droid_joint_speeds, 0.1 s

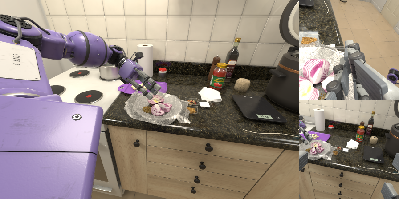R joints 79 74 20 144 98 -74 -137, 413 -69 391, 57 77 -29, 78 -62 -10, 128. L joints 109 123 -104 84 -7 80 -78, 464 481 135, 32 -81 -49, -73 -54 42, 2. Torso joints 378. Camera 169 74 413, 47 70 -54, 83 -56 0

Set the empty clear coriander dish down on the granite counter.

[0.00, 0.00, 0.00, -0.01, 0.01, 0.00, -0.01, 0.00, -0.01, -0.02, 0.45, 0.47, -0.65, -0.54, 0.20, 1.00, -0.003]
